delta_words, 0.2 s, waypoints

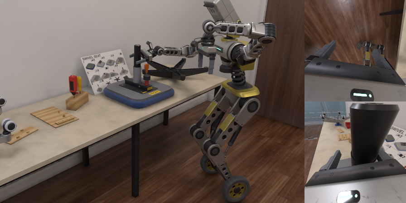R -115 583 2230, -85 21 -47, -52 -24 82, 92. L 280 442 1545, 0 100 0, -29 0 96, 110. Base. Camera 1528, 1 38 93, 100 -2 0

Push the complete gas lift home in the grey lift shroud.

R right 17 down 2 away 4 tipnear 13 cw 2 tipleft 4 close 2 L right 1 tipaway 0 B500500500
